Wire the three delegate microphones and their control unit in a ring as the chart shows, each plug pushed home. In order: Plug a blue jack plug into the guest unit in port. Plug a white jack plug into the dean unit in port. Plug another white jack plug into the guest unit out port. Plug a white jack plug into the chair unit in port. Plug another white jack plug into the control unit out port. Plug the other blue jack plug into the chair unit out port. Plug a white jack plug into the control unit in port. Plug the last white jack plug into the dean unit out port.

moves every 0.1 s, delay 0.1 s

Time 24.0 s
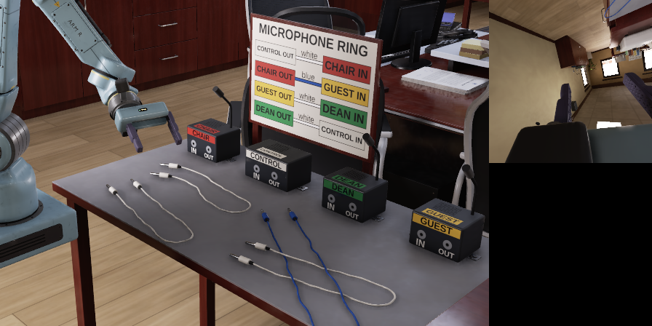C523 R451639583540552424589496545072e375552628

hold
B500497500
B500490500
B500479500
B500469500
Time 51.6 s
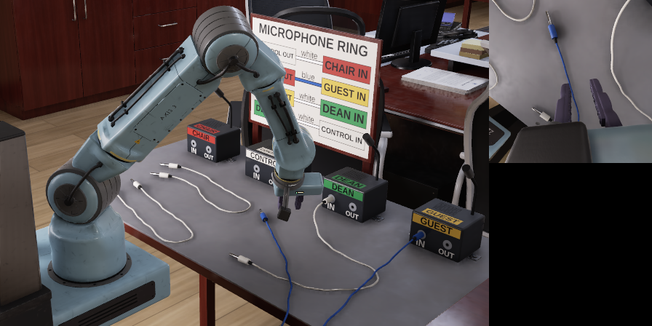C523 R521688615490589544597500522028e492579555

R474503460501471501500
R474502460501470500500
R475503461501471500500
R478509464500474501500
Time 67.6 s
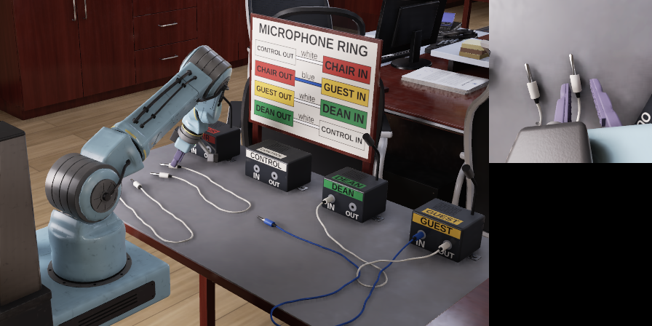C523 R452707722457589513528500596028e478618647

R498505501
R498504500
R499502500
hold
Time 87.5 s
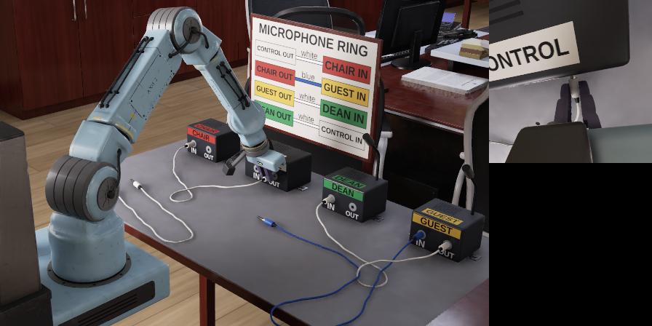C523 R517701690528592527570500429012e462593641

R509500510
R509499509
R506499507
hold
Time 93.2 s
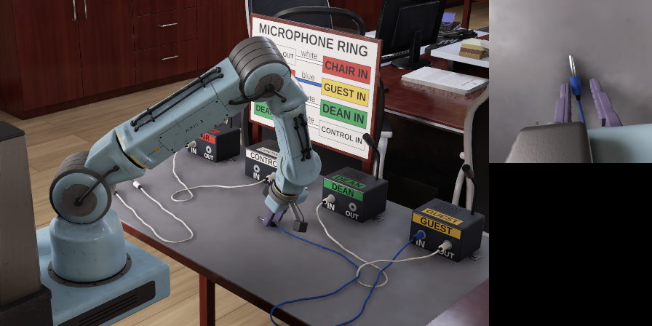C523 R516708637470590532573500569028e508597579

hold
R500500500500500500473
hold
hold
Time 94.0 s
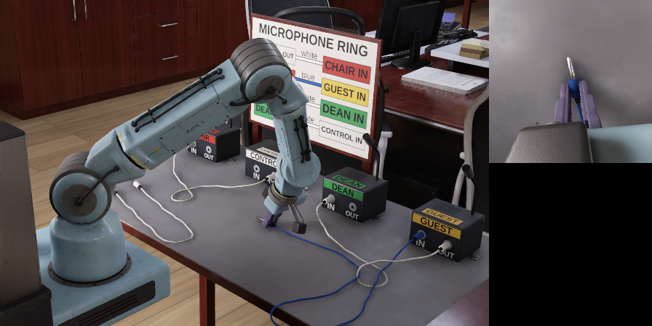C523 R516709637470590532573500568013e508597579

hold
R500493500
R500484500
R498472502500501500500
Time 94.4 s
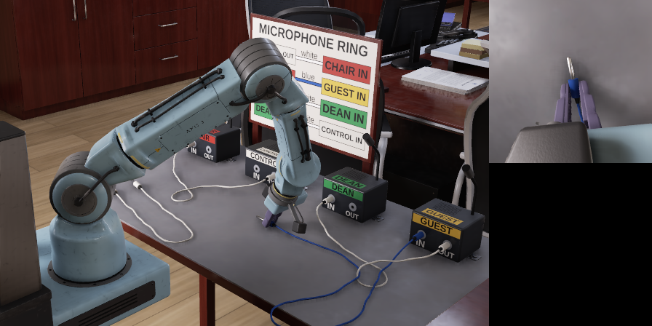C523 R516706637470590532573500568012e506595578

R496465507500503500500
R488466520500509500500e475472510
R480473533500516500500
R473485544499521500500
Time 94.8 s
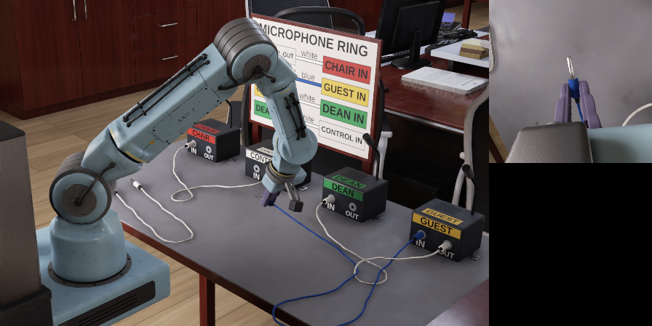C523 R511691646475590536582500558012e496583582

R469496549499523500500
R468501552500525500500
R468501551500525500500
R470501547500524500500
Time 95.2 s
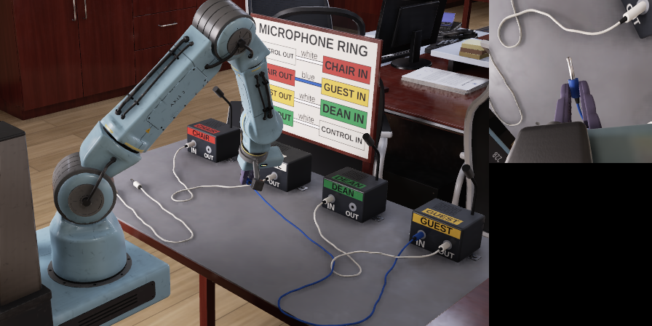C523 R497690668489590542597500524012e486579600

R472501544499522499500
R475500539499520499500
R477500537500518500500e465499538
R480501534500517500500e465501535
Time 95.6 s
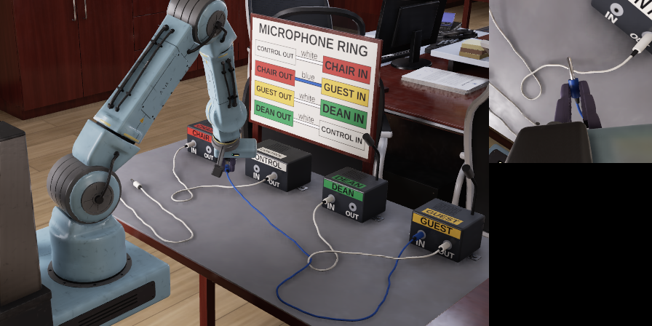C523 R487691684502590543600500497012e470578618

R480502532499516500500e459502536
R479501532499516500500e454504535
R480501531499516500500e452506533
R480501531500517500500e450509532
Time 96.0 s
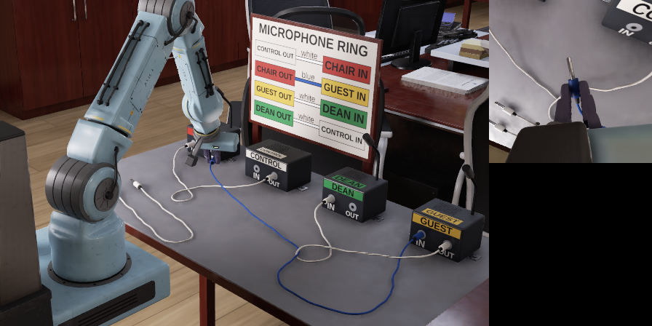C523 R478691698511590541596500473012e452580633

R479501533500517500500e448513530
R478502534499517500500e448517528
R478502535499518500500e449521528
R478504539500520499500e446529529
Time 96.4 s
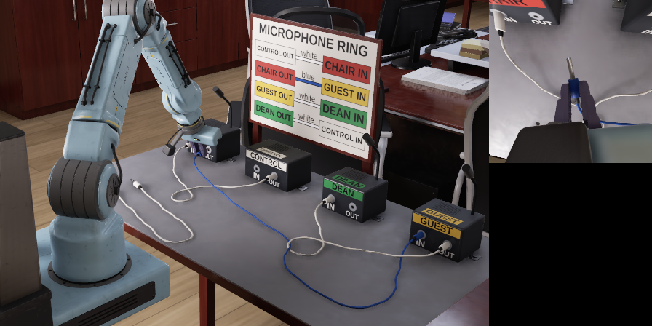C523 R469691713521591537586500449012e430587646

R480508542500519499500e450538530
R490516536500514500500
R501520526500508500500
R508518516
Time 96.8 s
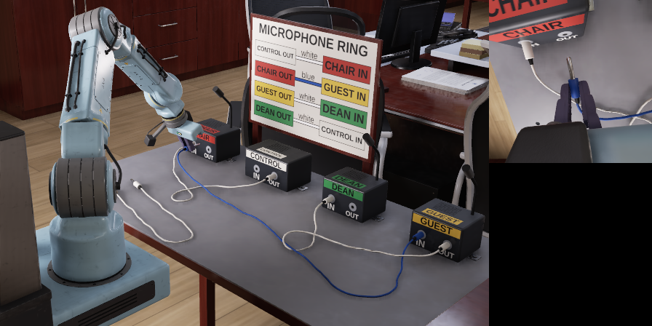C523 R462696729530590530571500430012e416603657

R507512508500501500500
R504506503
hold
hold
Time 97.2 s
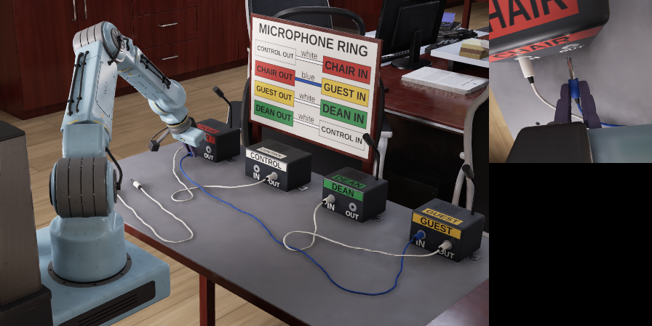C523 R464701732530591530570500429013e417607659

hold
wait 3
R501500500
R503500500
R504500501
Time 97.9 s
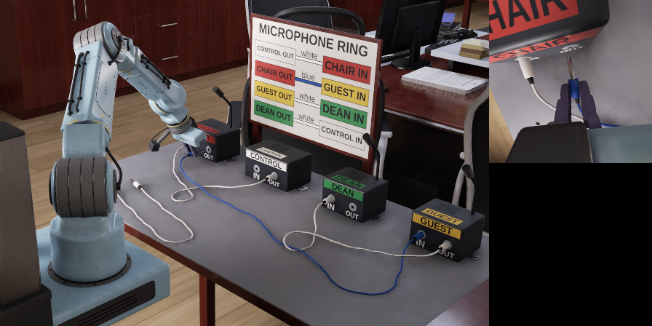C523 R465701732530591530570500429012e418607659

R505500501
R505500501
R504500502
R503500503
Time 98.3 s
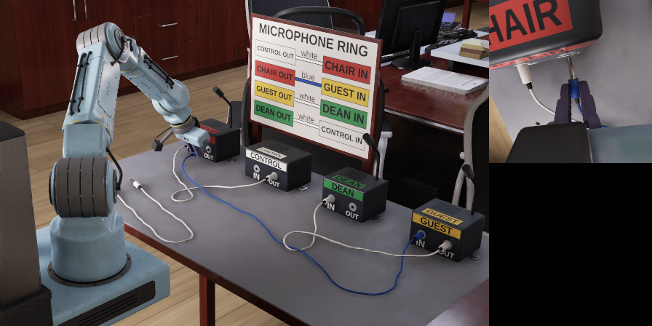C523 R467700733530591530570500429012e419607659

R504500504
R504500504
R504500504
R503500503501500501500
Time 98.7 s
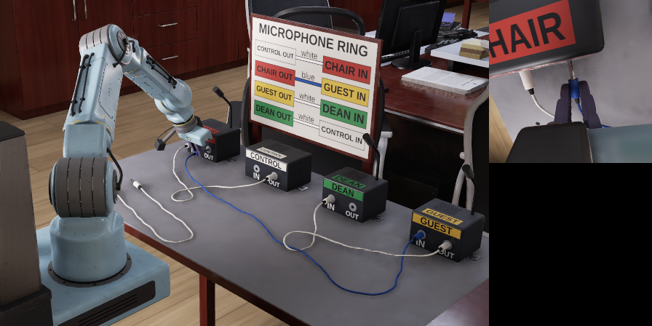C523 R469700735531591530570500429012e420609660

R504500503
R504500504500500500500
R504500505
R505500505
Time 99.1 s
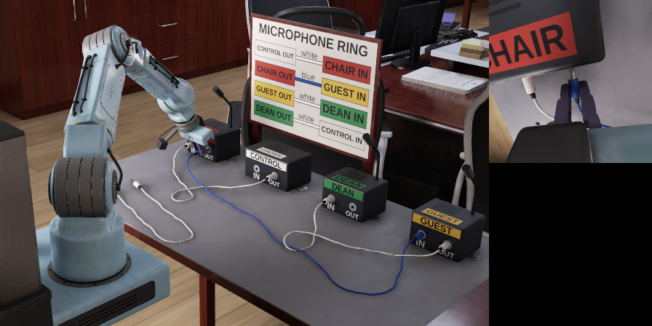C523 R470700736530591529570500429012e422610661

R505500505
R505500505
R506500506
R507500507
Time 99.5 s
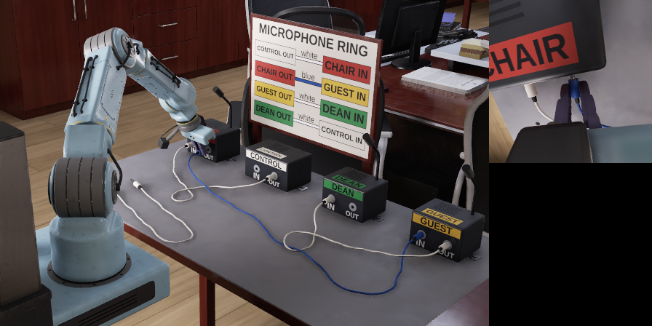C523 R470700736530591529570500428013e423611661

R509500509
R510500510
R511500511
R510500510
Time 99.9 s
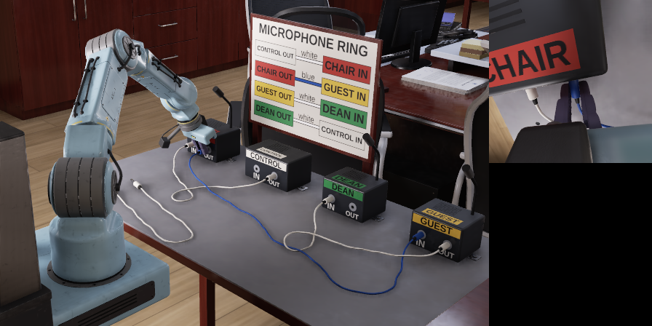C523 R472701738529591529570500428013e424612662

hold
hold
R503499503
R502499502
R500499500
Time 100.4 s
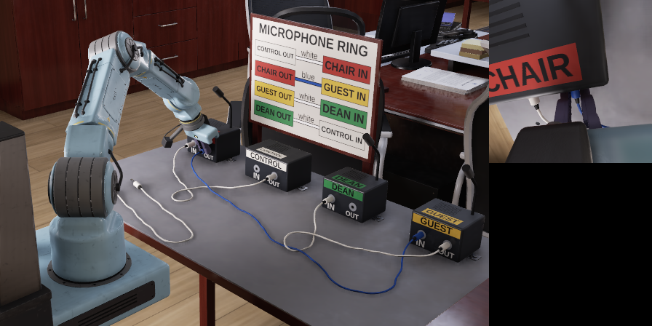C523 R473701739529591529570500429012e425612662

R499499499
hold
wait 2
R500500500
hold
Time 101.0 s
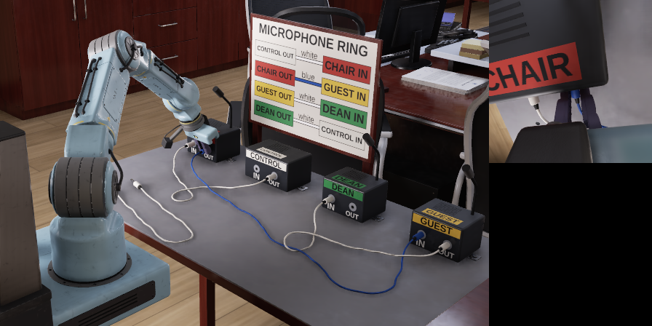C523 R473701739530591530570500429012e424612662

hold
hold
R500500500500500500515
hold
hold
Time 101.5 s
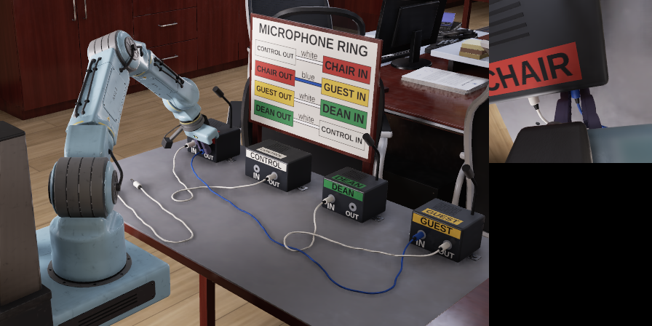C523 R473701739530591530570500429017e424612662

hold
hold
hold
R497493497
R494485495
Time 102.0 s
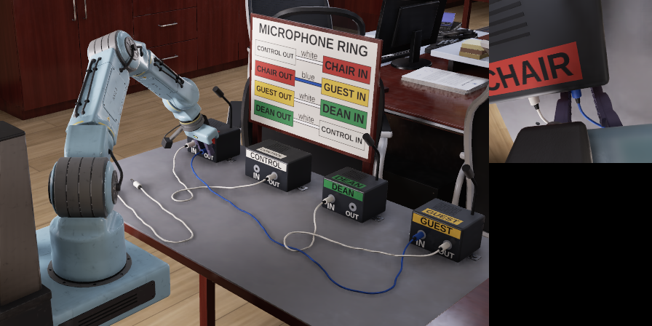C523 R472701739530591530570500429028e424611661

R489475491500499500500
R485471488500496500500
R480474480500489500500
R476482472500482500500
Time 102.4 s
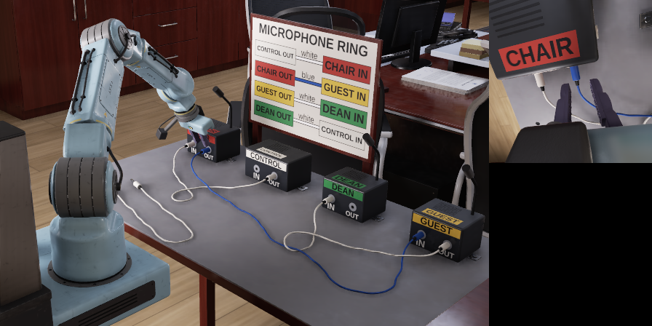C523 R467690734528590532574501432028e421598654

R475492468500476500500
R475499467499473500500
R476502467499473500500
R475502466500473500500
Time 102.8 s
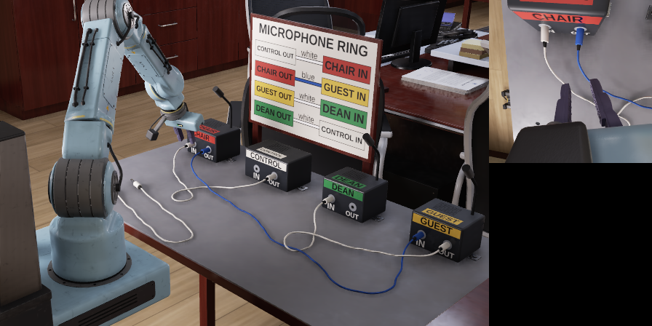C523 R455687718514591540595500468028e430583643

R475501467500473501500
R475502467500472501500
R475502466500472500500
R475502465500473500500
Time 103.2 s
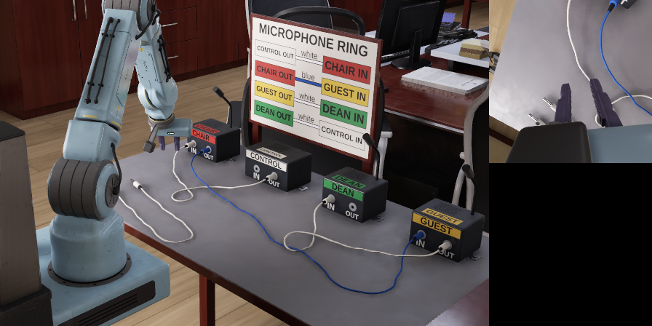C523 R445688705499591542600500504028e444577632

R475502466500473501500
R477504467499473501500
R480512471499477501500
R485521477500483501500
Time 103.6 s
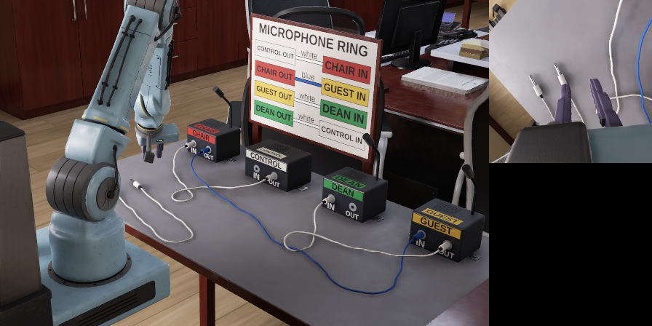C523 R435689690482591538590499543028e455576627

R492522488500490500500
R497517496
R499510499
hold
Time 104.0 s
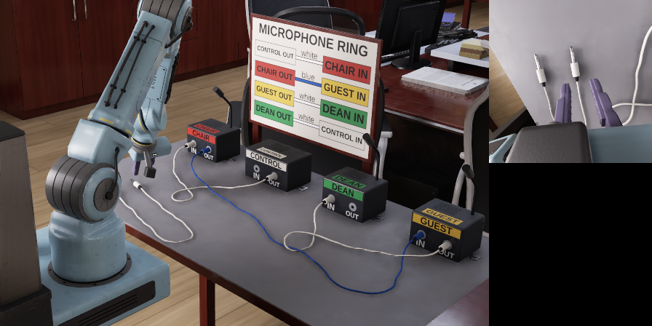C523 R431698685478591535584499555028e458580631

hold
hold
hold
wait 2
R498506503
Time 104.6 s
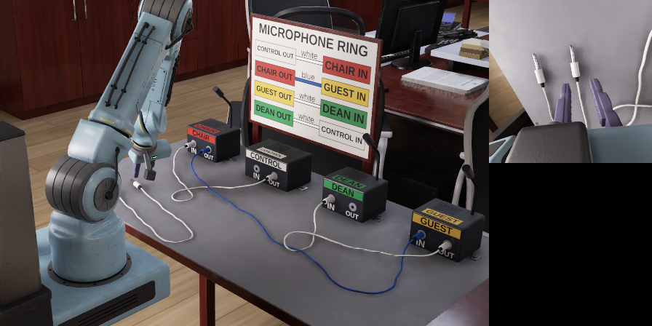C523 R432698685478591535584499554028e458580631

R496513506500500501500
R495518508
R496518508
R496516507
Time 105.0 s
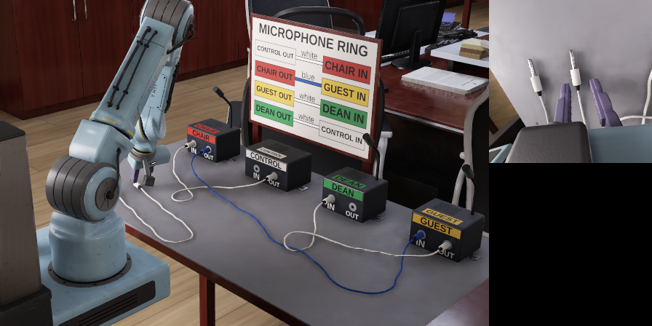C523 R430705688477591535584500554028e458586637

R498512505
R499507503
hold
hold
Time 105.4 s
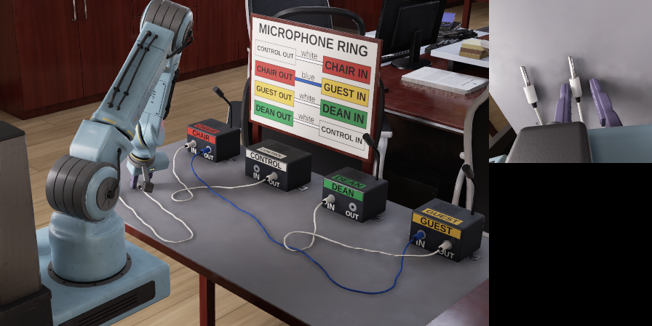C523 R429708690477591535584500554028e458589640

R500499500500500500473
hold
R500500500
hold
hold
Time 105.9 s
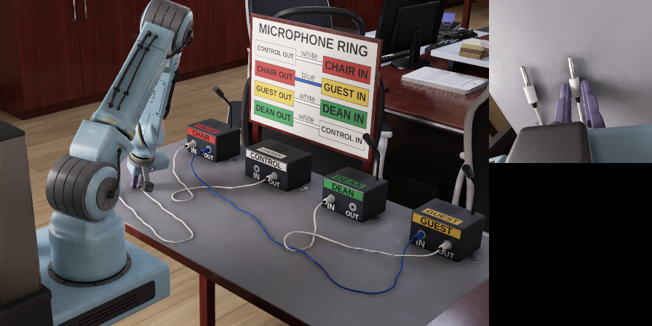C523 R429708690477591535584500554013e458589640

hold
hold
hold
R500492500
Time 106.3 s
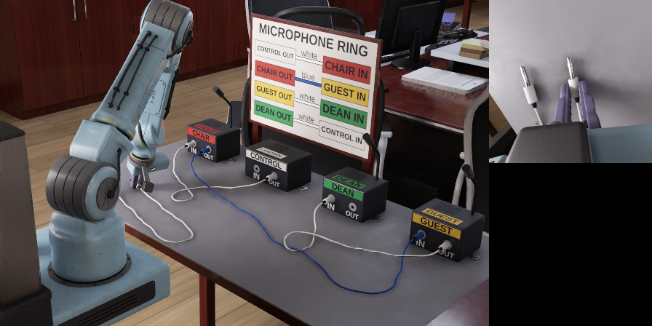C523 R429708690477591535584500554012e458589640

R501483500500501500500
R503471500500502500500
R507464500500504500500
R520467501499512500500
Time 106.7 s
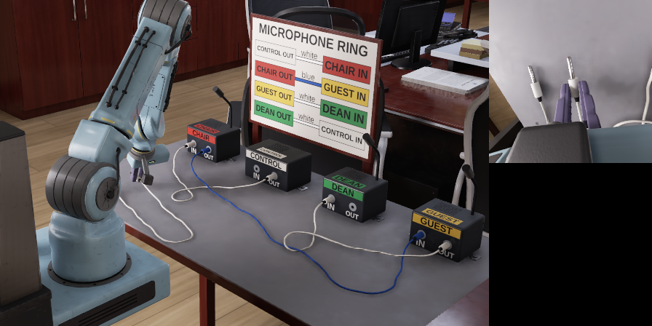C523 R430699690478591536585500552012e457581632

R534475502499521500500
R543487503500526500500
R546497503500528500500
R546502503499528500500
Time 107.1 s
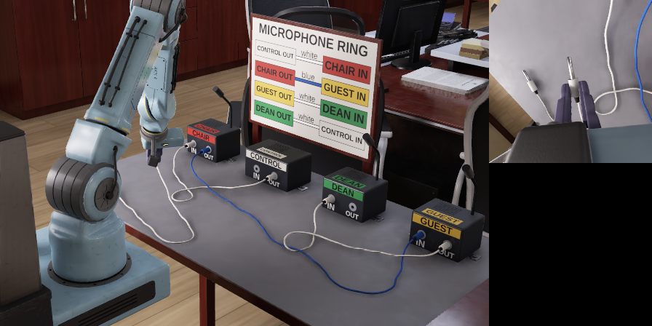C523 R446690691490591541597501522012e454575626

R547503502499529499500
R548502501499529499500
R547502501499529499500
R547502501499529499500
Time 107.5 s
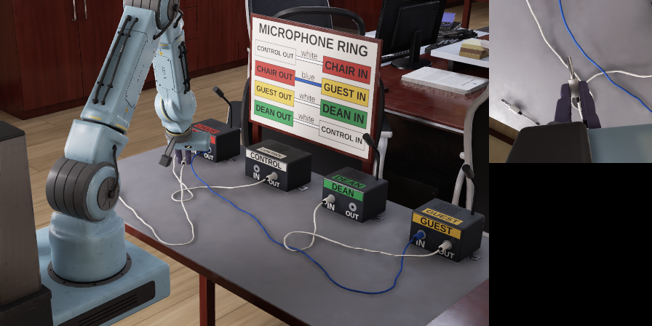C523 R466691692508591540598501479012e450576629

R547503501500529500500
R548504502500529500500
R546507503499526500500
R536514508499518499500
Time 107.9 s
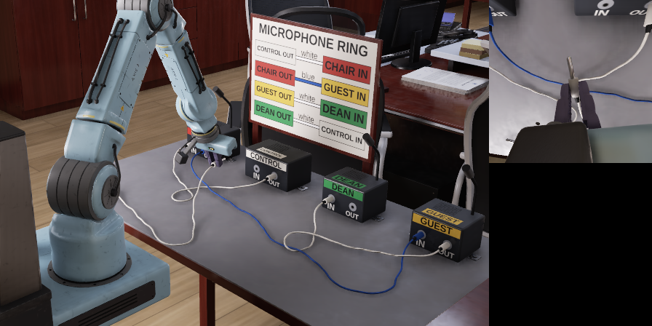C523 R487692692524592533580501440012e446581637

R528520511499511499500
R519519511500505500500
R511515508
R505508504
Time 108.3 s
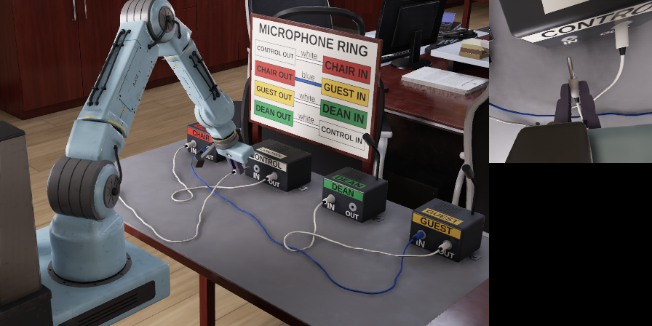C523 R498699697528592528570500429012e450590644

hold
hold
hold
hold
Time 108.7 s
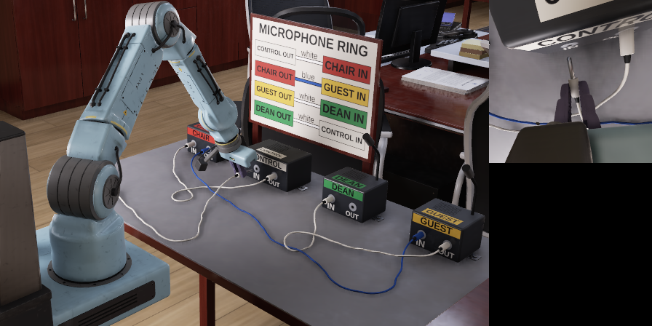C523 R499701697528592528570500429012e450591644

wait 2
R501500501
R503500501500501500500
R505500501
R505499502
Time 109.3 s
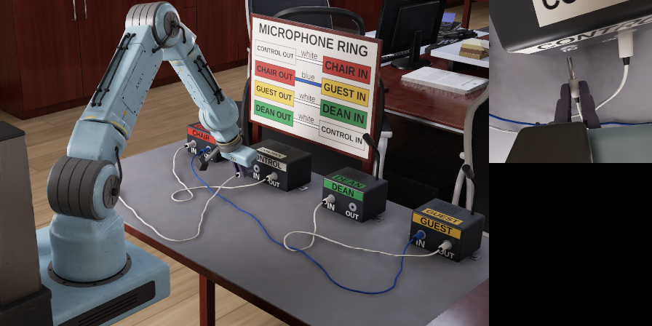C523 R500701698529592528570500428012e450591645

R505499503
R504500503
R504500503
R504500503
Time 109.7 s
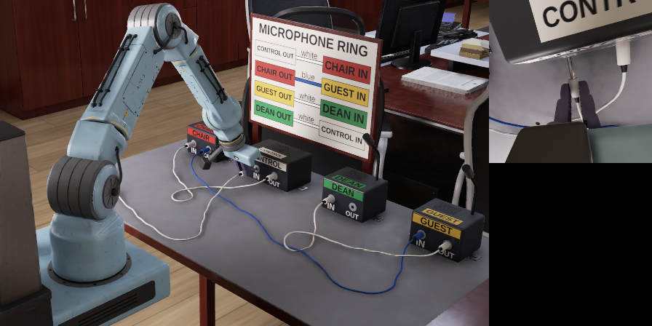C523 R502700699529592528570500428012e451592645

R504500504
R504500504
R504500504
R504500504
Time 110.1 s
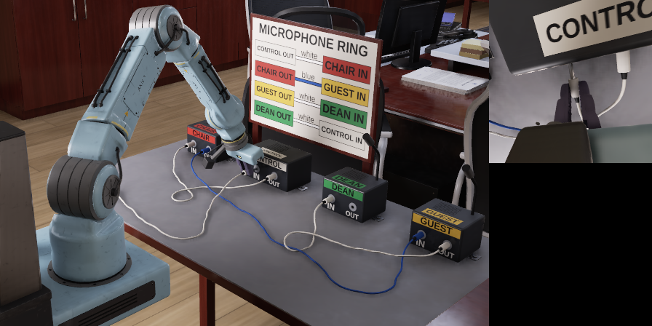C523 R504700701529592528570500428012e452593646

R504500504
R505500505
R506500505
R506500505501500499500
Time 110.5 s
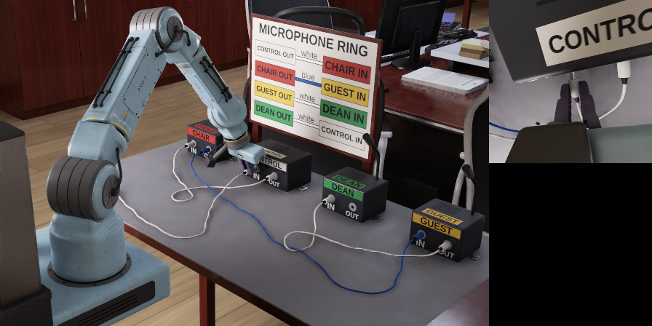C523 R505700702528592528570500428012e452594647

R505500505
R507500507
R508500507
R509500508
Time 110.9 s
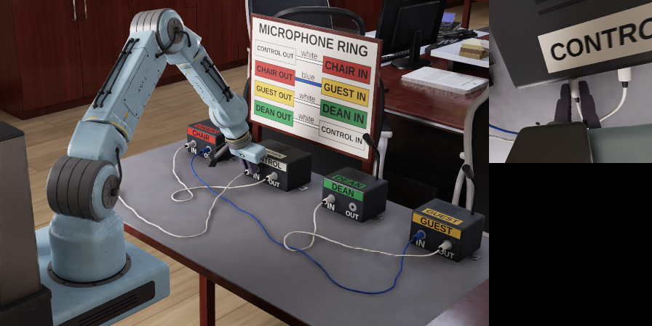C523 R505700703528592527569500428012e452595647

R510500509
R509499508
R507499506
hold
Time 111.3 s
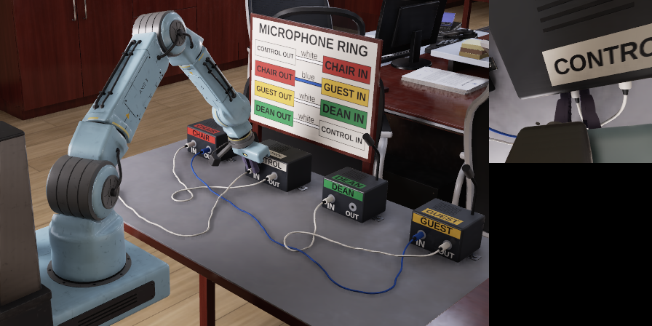C523 R507701704528592527569500428012e453597648

hold
R504499503
R502499502
R501499500
R500499499
